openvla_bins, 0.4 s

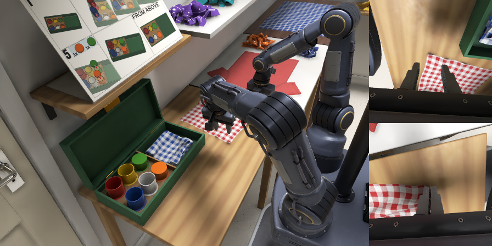R 335 -74 1253, 8 77 64, 78 35 -52, 2. L 140 20 1018, 23 55 81, -87 -25 42, 39. Base. Camera 802, -8 -77 -64

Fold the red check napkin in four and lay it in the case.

130 128 128 128 128 128 1 129 128 130 126 128 129 91 128 128 128
